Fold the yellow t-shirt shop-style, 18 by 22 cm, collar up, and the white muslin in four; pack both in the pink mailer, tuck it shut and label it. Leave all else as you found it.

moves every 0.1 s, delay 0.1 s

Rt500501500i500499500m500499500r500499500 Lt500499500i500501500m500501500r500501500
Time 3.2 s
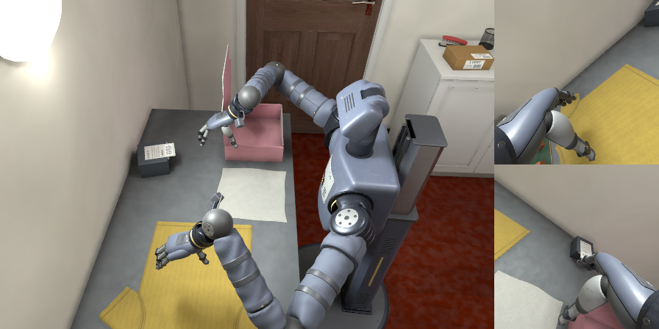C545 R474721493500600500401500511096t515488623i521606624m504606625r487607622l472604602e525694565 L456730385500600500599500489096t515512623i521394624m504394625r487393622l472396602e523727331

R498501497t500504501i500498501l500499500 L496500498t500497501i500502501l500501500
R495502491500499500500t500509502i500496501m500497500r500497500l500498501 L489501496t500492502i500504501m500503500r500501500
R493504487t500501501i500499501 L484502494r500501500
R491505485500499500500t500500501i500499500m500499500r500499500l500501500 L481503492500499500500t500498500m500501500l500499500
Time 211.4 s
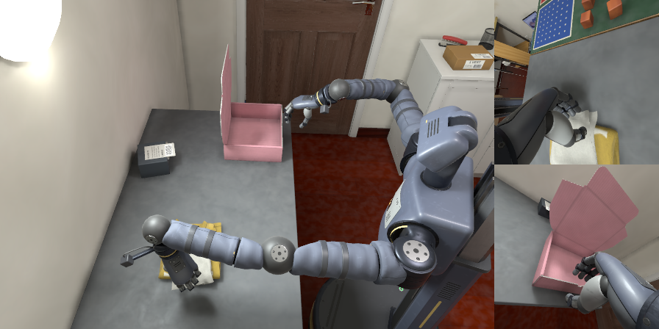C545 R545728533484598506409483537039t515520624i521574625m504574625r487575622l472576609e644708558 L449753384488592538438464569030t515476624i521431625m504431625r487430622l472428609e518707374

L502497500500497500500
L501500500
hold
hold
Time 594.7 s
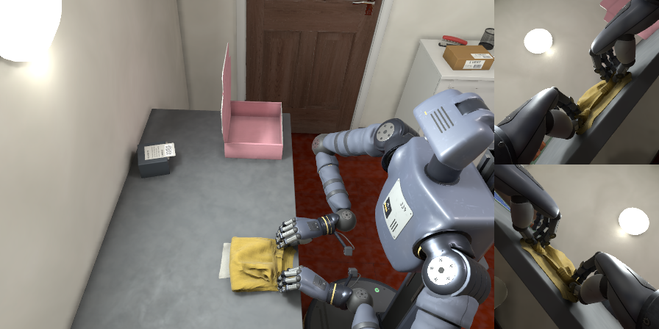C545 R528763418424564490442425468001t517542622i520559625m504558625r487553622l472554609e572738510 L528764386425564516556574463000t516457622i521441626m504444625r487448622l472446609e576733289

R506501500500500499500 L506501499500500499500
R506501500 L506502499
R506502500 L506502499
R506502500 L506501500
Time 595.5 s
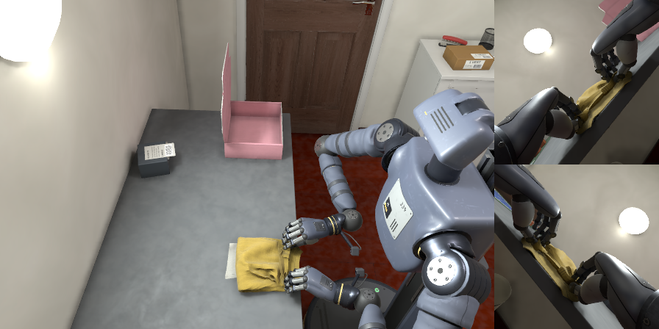C545 R534764418425565490440426469001t517542622i520559626m504558625r487553622l472554609e575740510 L533764386426565517557574463000t516457622i521441626m504444625r487448622l472446609e578734289

R505500499 L506501499
R505501500 L506502499
R505501500 L505502500499500499500
hold
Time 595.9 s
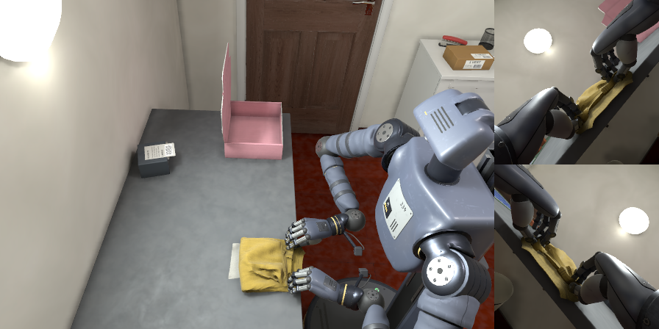C545 R536764418425566490440427469001t517542622i520559626m504558625r487553622l472554609e576740510 L536764385426566517557573463000t516456622i521441626m504443625r487448622l472446609e579735288

hold
R500501500
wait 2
R499500500t500509497i500491497m500496499r500501500l500501500 L500500500t501492497i499510497m500503499r500499500l500499500
R498498499t499500500i501496499m500500499r500505500l500505500 L499499500t500501500i500505498m500500499r500495500l500495500
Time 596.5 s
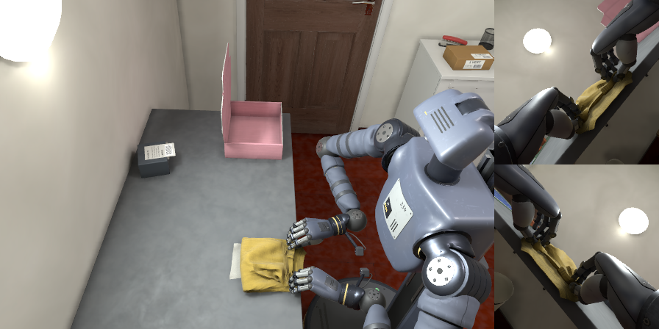C545 R537764418425565490440427469001t517542622i520559626m504558625r487553622l472554609e576741510 L536764385427566516558573463000t516456622i521441626m504443625r487448622l472446609e580735289

R498497499t499491502i501503500m500505500r501508499l501507500 L498498501t499511502i500498499m500495500r500492499l500493500
R498496499t498492502i500501500m500503500l500507500 L498497501t499509502i500499500m500497501r500493500l500494500
R498496499t498486502i500507500m500508501r500509500l500508500 L498496501t499515502i500492500m500491501r500490500l499490500
R498496499t499491501i500502500m500502500r500503501l500504500 L498497501i500497500m500495501r500496500l500495500
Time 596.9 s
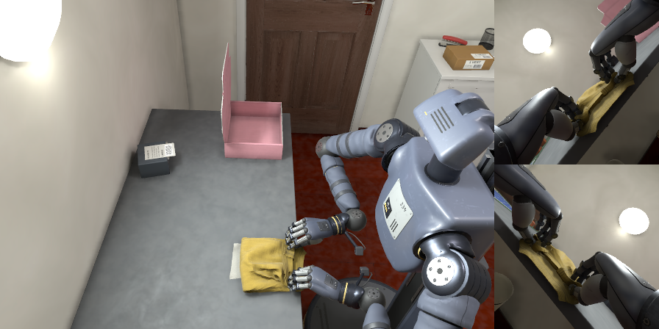C545 R536763417425566490440427468009t516537624i521561625m504561625r488559621l473561609e576741510 L536763386427566516558573463006t515461623i521440625m504440625r487441621l472440609e579735289

R498497499t499485500i500507500m500506500r500507500l500508500 L498497501t500518501i500493500m500492500r500493500l500492500
R498498499t499491500i500501500m500501500r500501500l500502500 L498498501t500514501i500499500m500499500r500498500l501498500
R498498499t499485499i500507500m500506500r500507500l500507500 L498498501t500519501i500494500m500495500r500493500l500493500
R498498499t500489500i500502500m500502500r500503500l500503500 L498499501t500516501i500497500m500498500r500497500l500497500
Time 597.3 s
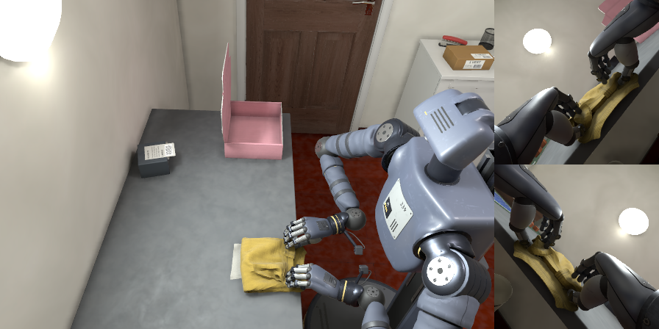C545 R535761417425566490440427469024t515527624i521566626m504566625r488566621l472569609e575741510 L535762386427566516558573463023t515471623i521434625m504433625r487434621l472432609e578735289

R498498499t500485500i500507500m500507500r500508500l500507500 L498499501t500520500i500493500m500494500r500493500l500493500
R498499499i500504500m500504500r500504500l500504500 L498500500t500517500i500497500m500497500r500497500l500497500
R498499499t500485500i500507500m500507500r500506500l500506500 L498500500t500520500i500494500m500494500r500494500l500493500
R498499500i500504500r500504500l500504500 L498500501t500519500
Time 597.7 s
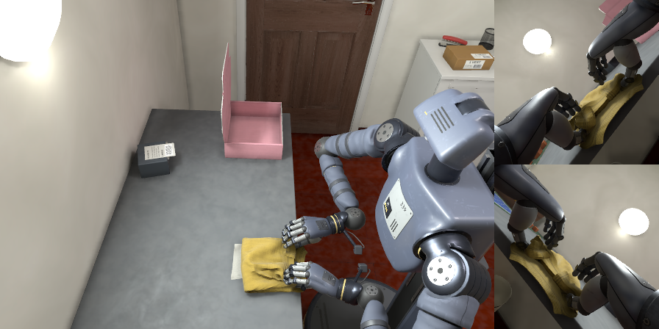C545 R535760416425566490440427469038t514519623i521572626m504572625r488573622l472575609e574740509 L534760387427566516558573463036t515479623i521428625m504428625r487427622l472426610e578735289

Rt501488500 Lt500518501
Rt501490501
Lr500499500
Rt500492501
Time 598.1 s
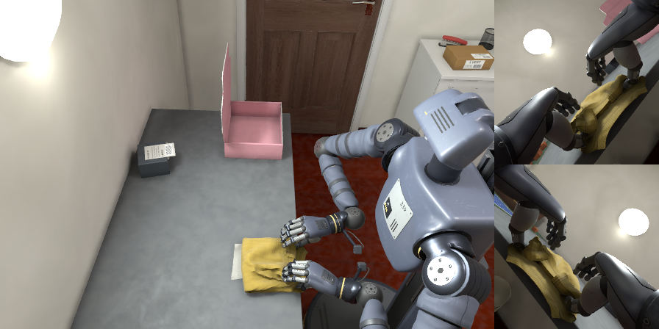C545 R534759416425565490440426469047t515515623i521576626m504577625r488577622l472578609e574740509 L534759387427566516558573463046t515485624i521424625m504424625r487424622l472421610e577735290

R500502500500500499500 L500504499
R500501500t500493501 L501503499t500513501
R501499500 L501500499
R502496500t500494501 L502498499t500512501
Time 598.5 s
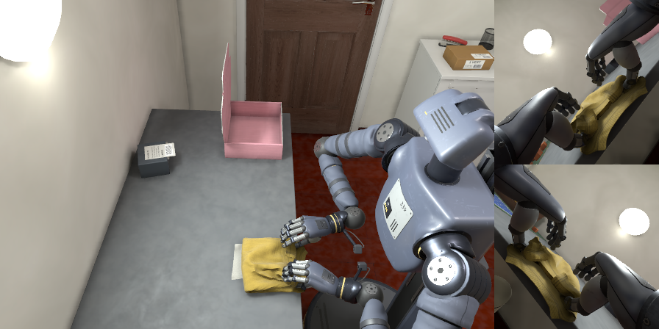C545 R534759416426566490439427469047t515514624i521576626m504577625r488577622l472579609e574740509 L534759387427566516558573463046t515485624i521424625m504424625r487423622l472421610e577735289

R502495500 L502497499
R502494500t500498500 L503496499t500508500
R502494500t500501500 L503495499t500505499
R502495500t500505500 L502496500t500501499
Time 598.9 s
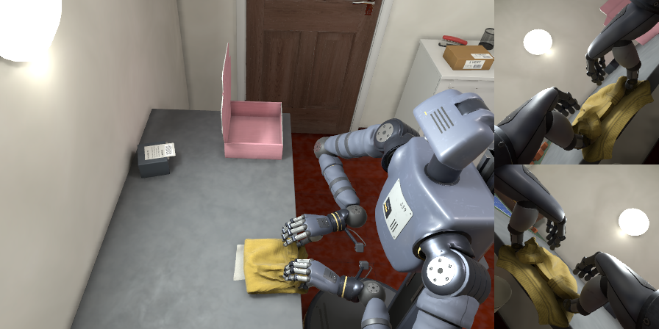C545 R535757416426566490439427469051t515510625i521576626m504577625r488577622l472579609e574740509 L535757387427567516558572463054t515493625i521424625m504424625r487423622l472421610e578735289

Rt500506500 Lt500497499
Rt500506500 Lt500492500
Rt500504499 Lt500491500
Lt500493500
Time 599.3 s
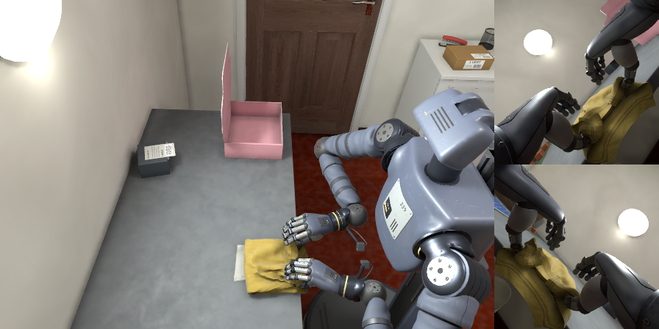C545 R536756416426566490439427469045t515516625i521576626m504577625r488577622l472579609e574740509 L535756387427567516558572463050t515489624i521424625m504424626r487423622l472421610e578734289

R499500500 Lt500496500
R498500500e496497500 L498500500t500498500 B498500500
R495500500 L495500500 B496500500
R493500500 L493500500 B493500500
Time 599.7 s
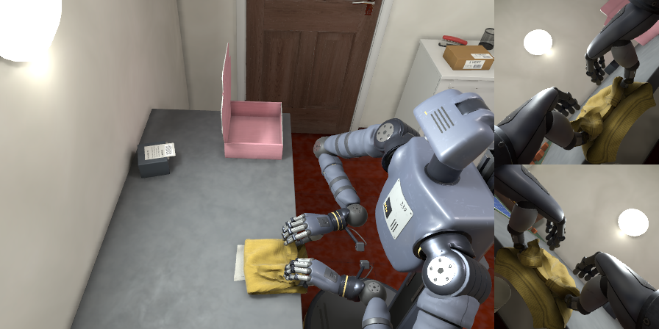C545 R535756416426566490439427469044t515518624i521576626m504577625r488577622l472579609e574740509 L535756387427567516558572463044t515483624i521424625m504424625r487423622l472421610e578734289

R491500500 L491500500e493496500 B491500500
R490500500 L489499500 B489500500
R488500500 L488499500 B487500500
R486500501 L486500500 B486500500
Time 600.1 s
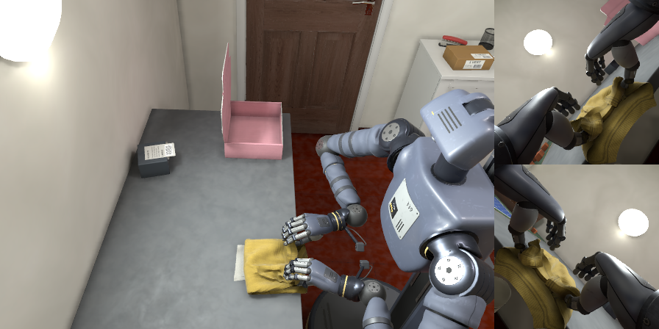C545 R535756416426566490439427469044t515518624i521576626m504577625r488577622l472579609e576739509 L535756387427567516558572463044t515483624i521424625m504424626r487423622l472421610e579733289

R486499501 L486500500 B486500500
R486499500 L485500500 B485500500
R485500500e492494500 L484500500 B485500500
R485500500 L486500500 B485500500
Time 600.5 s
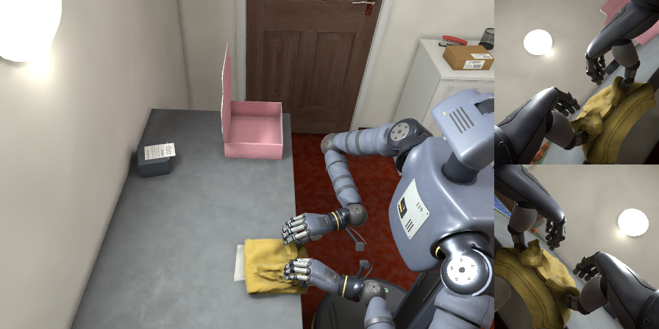C545 R535756416426566490439427469044t515518624i521576626m504577625r488577622l472579609e580737510 L535756387427567516558572463044t515483624i521424625m504424626r487423622l472421610e584731289

R486500500 L487500500 B486500500
R488500500 L488499500e494495501 B487500500
R489500500 L489500500e494495501 B489500500
R491500500 L491501500 B491500500
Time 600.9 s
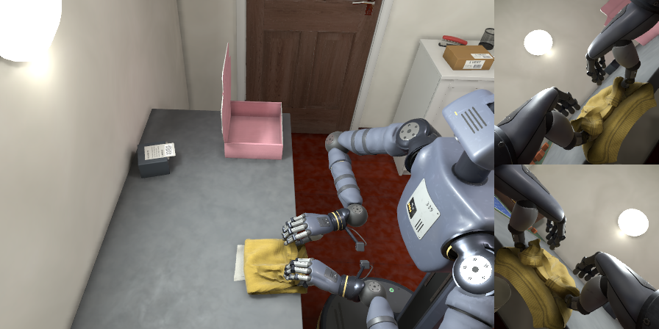C545 R535756416426566490439427469044t515518624i521576626m504577625r488577622l472579609e584734510 L535756387427566516558573463044t515483624i521424625m504424625r487423622l472421610e587730289

R493500500 L493500500 B493500500
R496500500 L496500500 B496500500
R498500500 L498500500
hold
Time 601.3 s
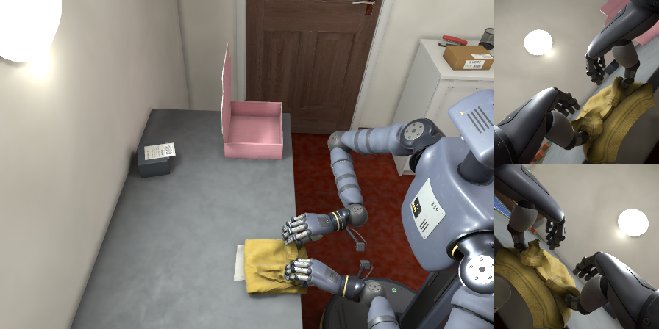C545 R536756416426566490439427469044t515518624i521576626m504577625r488577622l472579609e586734510 L535756387427566516558573463044t515483624i521424625m504424625r487423622l472421610e589729290

hold
hold
hold
R500500500500500497500 L500499500500500497500
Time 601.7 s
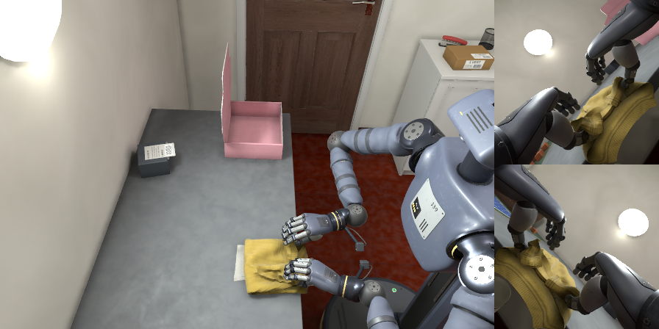C545 R535756416426566490439427469044t515518624i521576626m504577625r488577622l472579609e586734510 L535756387427566516558573463044t515483624i521424625m504424625r487423622l472421610e589729290

R499500500500500493500 L499499500500500493500
R499499500500500491500 L499499501499500491500
R500500500500500491500 L499499501499500491500
R501500500499500490500 L500499501500500491500
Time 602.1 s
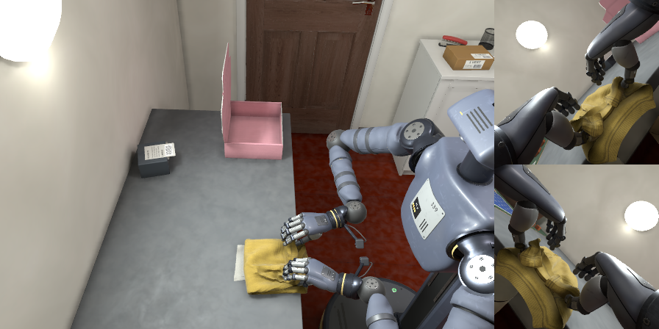C545 R535756416433573490432434469044t515518624i521576626m504577625r488577622l472579609e585732510 L535756387434574516565566462044t515483624i521424625m504424625r487423622l472421610e588727290

R500500500499500490500 L499499500500500490500
R500500500500500490500 L499500500499500489500
R500500500500500489500 L499500501499500489500
R500500500499500488500e492490501 L499500501500500488500e490488500
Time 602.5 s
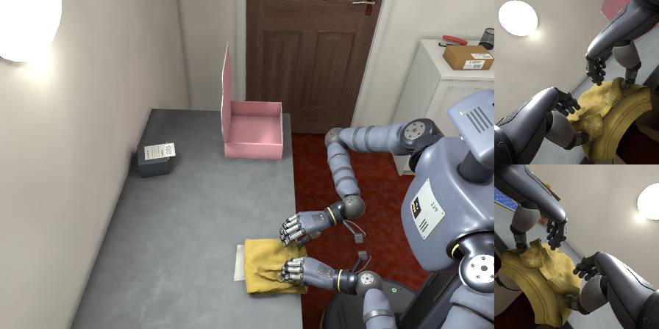C545 R536757416445583490423445469044t515518624i521576626m504577625r488577622l472579609e583730510 L535757387447583515575555462044t515483624i521424625m504424625r487423622l472421610e585724289

R500500500499500488500 L499500500500500488500
R500501500499500487500 L499501500499500487500
R501502500499500485500 L499501500499500485500
R501502500499500485500 L500502500499500485500
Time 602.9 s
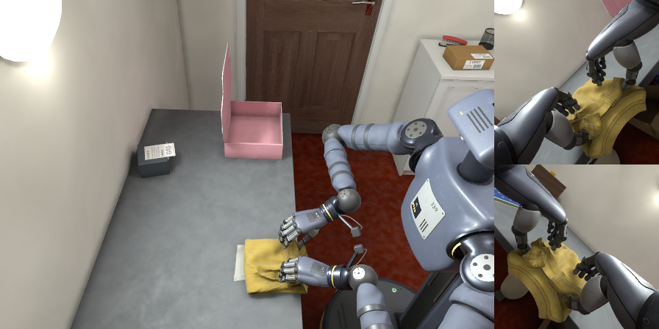C545 R536757416462592488413461470044t515518624i521576626m504577625r488577622l472579609e580727510 L535757387464592515584539462044t515483624i521424625m504424625r487423622l472421610e581719290

R501502500499500486500 L502502500499500486500
R502502500500500490500 L503502500500500489500
R503502500500500493500e495494500 L503502500500500492500
R505502500500500496500 L505502499500500495500e497494499
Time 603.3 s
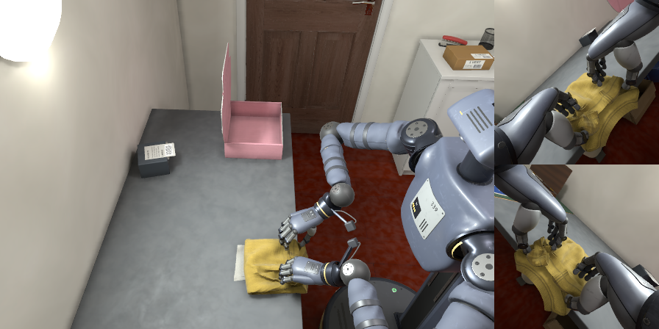C545 R538759416480597488408477470044t515518624i521576626m504577625r488577622l472579609e577723510 L536759387482597514590523462044t515483624i521424625m504424625r487423622l472421610e578715290

R506502500500500497500 L506501499
R507502500 L507501499500500499500
R508501500500500499500 L508502500500500498500
R509502500500500499500 L509502500
